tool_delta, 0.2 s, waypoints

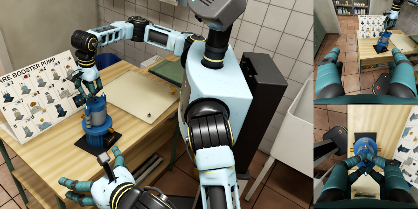R -215 605 804, 0 100 0, -87 -1 48, 0, tips 19 -5 130, 19 8 130, -19 5 130, -19 -7 130. L -104 487 356, -56 43 71, 76 -8 65, 112, tips 19 66 131, 19 -66 131, -19 -66 131, -19 66 131. Base. Camera 1670, 5 62 78, 100 -8 0

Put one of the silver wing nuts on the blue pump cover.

R517500511500499501500t499516491i500471481m500474484r500526483 L500500500500500500500 B500500500
